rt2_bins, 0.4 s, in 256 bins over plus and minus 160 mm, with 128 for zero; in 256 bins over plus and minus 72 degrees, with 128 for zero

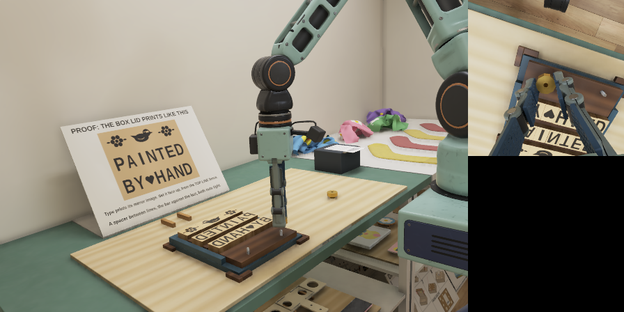R 346 149 80, 0 1 -100, -54 84 0, 25. Base. Camera -134 728 379, 70 -68 -22, -71 -70 -8

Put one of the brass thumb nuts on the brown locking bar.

0 127 129 128 128 128 131 219 128 128 128
